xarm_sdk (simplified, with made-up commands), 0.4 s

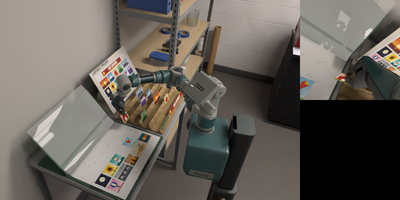R 504 -280 94, -41 7 -91, 86 -30 -41, 0, tips 15 40 124, 17 51 126, 7 44 68, -10 40 60, -21 40 55. Base. Camera 117 784 1084, 16 -77 -62, -97 -23 3
arm.set_servo_cartesian([503.9, -280.0, 93.7, -155.9, 3.3, 72.6])
arm.set_gripper_position(0)
arm.move_thumb(15.1, 39.5, 124.3)
arm.move_index(17.0, 51.1, 125.5)
arm.move_middle(6.6, 43.9, 68.0)
arm.move_ring(-10.0, 40.2, 60.3)
arm.move_little(-21.4, 39.6, 54.8)
base.move(0.0, 0.0, 0.0)

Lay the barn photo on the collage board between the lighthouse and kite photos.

arm.set_servo_cartesian([478.9, -180.3, 83.1, -142.0, 5.0, 73.5])
arm.move_thumb(16.1, 44.4, 122.9)
arm.move_index(17.9, 45.3, 123.6)
arm.move_middle(6.6, 43.9, 66.7)
arm.move_ring(-10.0, 41.1, 59.5)
arm.move_little(-21.1, 40.3, 54.1)
base.move(-0.1, 0.1, 0.0)
